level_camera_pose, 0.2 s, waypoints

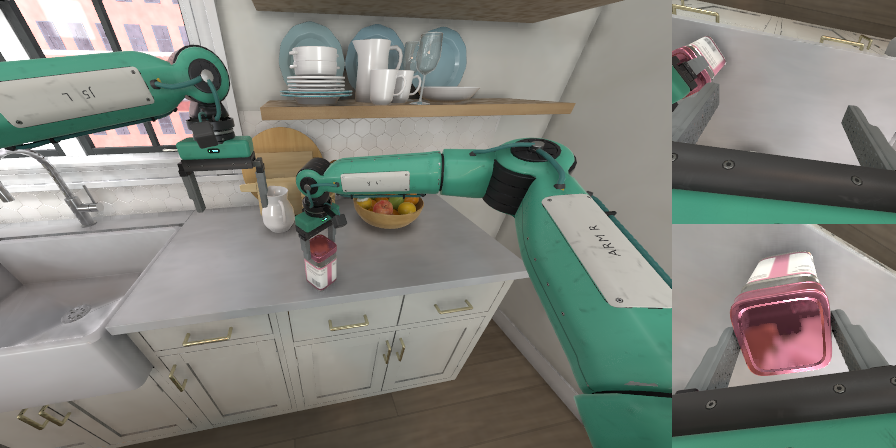R -44 384 493, 0 100 10, -70 7 -71, 81. L -204 200 398, 0 100 0, -99 0 -17, 110. Camera 516, 0 53 85, 100 0 0
R489596373500600510430507429081 L449550349500600500401500483110

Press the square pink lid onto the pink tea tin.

R489597374500600510430507429066
